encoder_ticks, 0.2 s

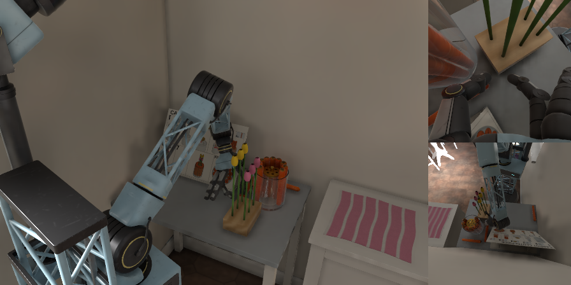R joints -4 50 23 92 -44 73 -112, 696 100 803, -18 -52 -83, -94 33 0, 33, tips 0 -29 176, 30 124 157, 0 27 178, -30 125 157. Torso joints 414. Base. Camera -317 -678 1806, 64 57 -51, 68 -74 2
2002,2616,2307,3098,1551,2880,769,33,0,-29,176,30,124,157,0,27,178,-30,125,157,414,0,0,2048

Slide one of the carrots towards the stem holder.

1995,2627,2297,3099,1537,2879,773,33,0,-30,176,30,124,158,0,28,178,-30,125,157,414,0,0,2048
